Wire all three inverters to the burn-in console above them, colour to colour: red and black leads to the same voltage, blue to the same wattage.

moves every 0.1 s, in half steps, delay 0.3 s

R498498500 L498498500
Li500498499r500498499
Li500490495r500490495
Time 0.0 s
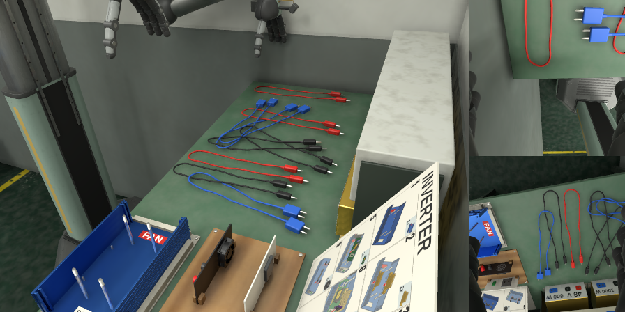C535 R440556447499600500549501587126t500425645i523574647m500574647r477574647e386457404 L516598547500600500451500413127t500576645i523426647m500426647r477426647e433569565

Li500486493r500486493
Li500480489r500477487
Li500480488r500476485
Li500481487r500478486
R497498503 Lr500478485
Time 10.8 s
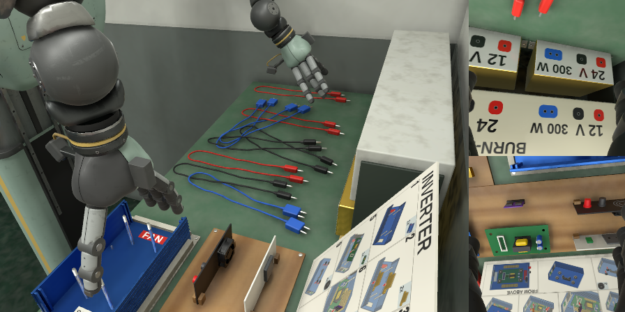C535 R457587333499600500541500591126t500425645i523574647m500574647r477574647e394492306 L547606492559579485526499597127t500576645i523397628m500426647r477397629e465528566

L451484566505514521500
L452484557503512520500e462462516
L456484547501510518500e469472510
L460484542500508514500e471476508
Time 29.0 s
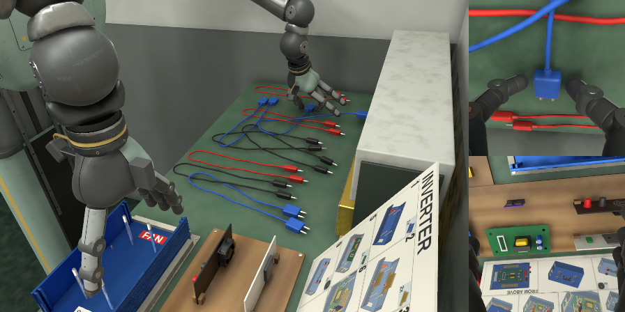C535 R457587333499600500541500591126t500425645i523574647m500574647r477574647e394492306 L545635509524594525417507556035t500527644i523397629m500475646r477397629e486540545

Lt500497500m500504500
L498498498t500496500
hold
Lt500496500m500504500
Lt500496500m500504500
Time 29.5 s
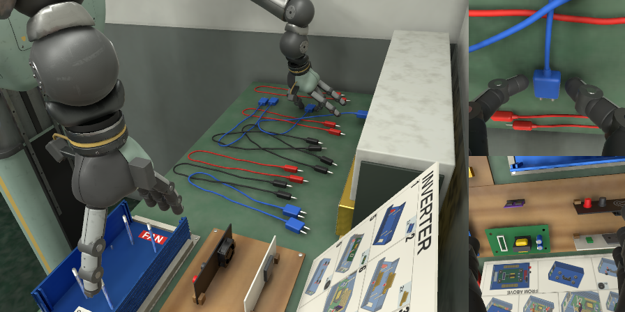C535 R457587333499600500541500591126t500425645i523574647m500574647r477574647e394492306 L544635509524594525417506556031t500526645i523397629m500477646r477397629e486540545

Lt500496500
Lt500496500m500504500
L498496500t500491497i500502502m500515495r500502502
L496482501500504500500t500478490i500506505m500533482r500506505
L494464503500510500500t500471484m500543472
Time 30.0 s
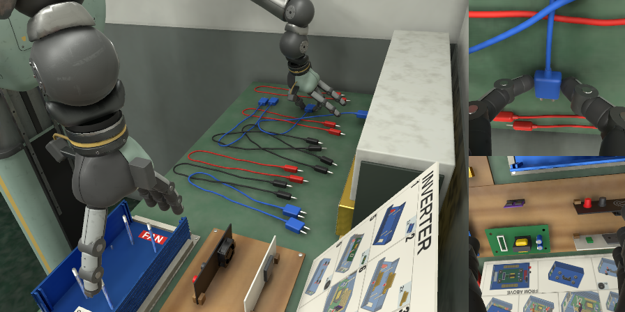C535 R458587333499600500541500591126t500425645i523574647m500574647r477574647e394492306 L544635509524594525417507556024t500522645i523397629m500480646r477397629e486540545

L492442503500520500500t500476488i500506505m500535480r500506505
L490426503500526500500t500482492i500506505m500527487r500506505
L498428500500530500500t500486495i500506505m500524490r500507505
L505442493500534500500t500485494i500507505r500507505
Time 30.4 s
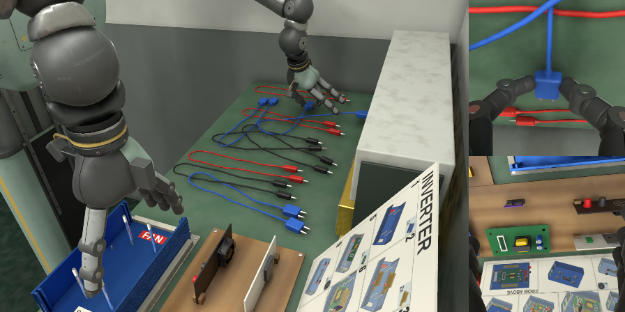C535 R458587333499600500541500591126t500425645i523574647m500574647r477574647e394492306 L544630509526594524420506560020t500520644i523402633m500483645r477402633e484537549

L512458488500536500500i500506504m500525488r500507504
L514472488500536500500t500485495m500523490r500507504
L516476488500536500500t500485494i500504502m500524489
L516478488500536500500t500486494i500504502m500522490r500506503
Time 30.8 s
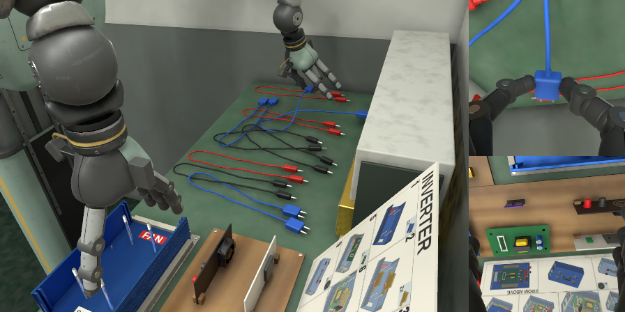C535 R457587333499600500541500591126t500425645i523574647m500574647r477574647e394492306 L545616508531594517437507577020t500520644i523409639m500482646r477410639e480532554

L518480485500536500500t500485494i500504502m500523490
L520482485500536500500i500504502m500522490r500504502
L522482483500536500500i500504502r500504502
L520482485500536500500i500504502
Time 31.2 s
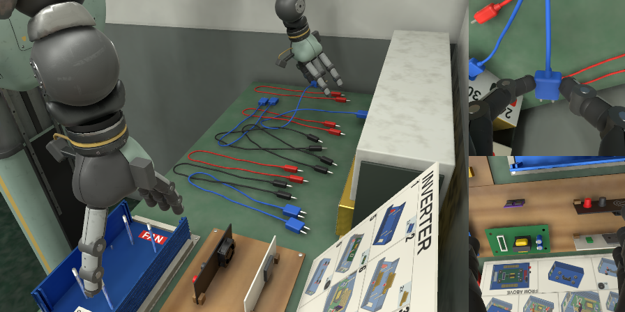C535 R458587333499600500541500591126t500425645i523574647m500574647r477574647e394492306 L549612505534594508460507592021t500520644i523415642m500483646r477417643e479530555

L522482485500536498500
L522482485500536498500i500503501
L522482483500536500500
L523480480500536500500
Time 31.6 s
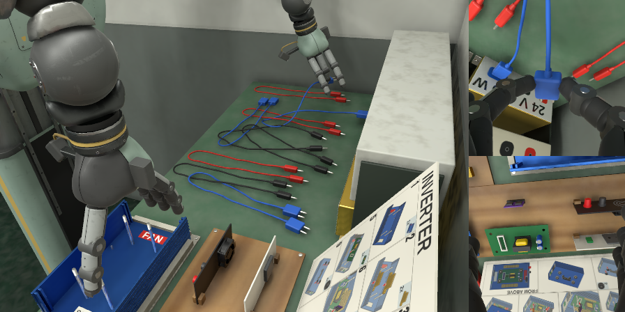C535 R458587333499600500541500591126t500425645i523574647m500574647r477574647e394492306 L554608501534594498487507599021t500520644i523419644m500482646r477421645e479529555

L523480480500538500500
L524482482500536500500e520494481
L522484485500536500500e516492484
L522486485500536498500
